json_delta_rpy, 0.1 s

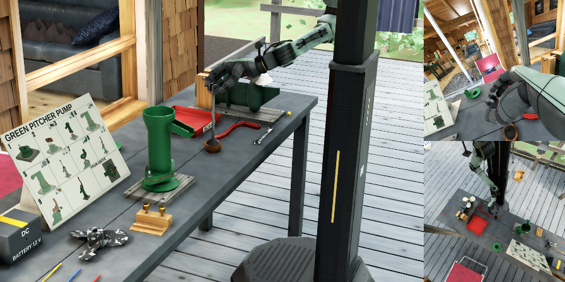R 316 186 1017, 42 70 -57, 86 -51 0, 46, tips 20 23 149, 31 88 150, 8 88 150, -14 48 80. Base. Camera -607 2273 1761, 38 -84 -38, -91 -41 1

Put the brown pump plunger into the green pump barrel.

{"arm": {"grip": 0.33, "thumb": {"thumb_x": 0.1, "thumb_y": 1.3, "thumb_z": 0.0}, "index": {"index_x": 0.0, "index_y": -2.7, "index_z": 0.0}, "middle": {"middle_x": 0.0, "middle_y": -2.7, "middle_z": 0.0}}}
